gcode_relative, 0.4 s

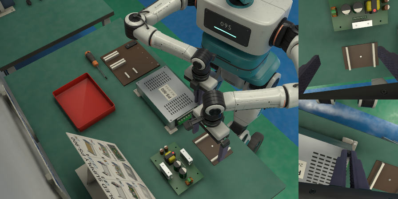R 337 25 84, 0 0 -100, 7 100 0, 8. L 519 192 168, 0 0 -100, -25 -97 0, 128. Base. Camera 1035 475 1267, -40 -43 -81, -65 75 -8

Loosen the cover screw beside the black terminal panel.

T1 G91 G1 X0.1 Y0.3 Z0.1 A0.0 B0.0 C51.5 S0.3
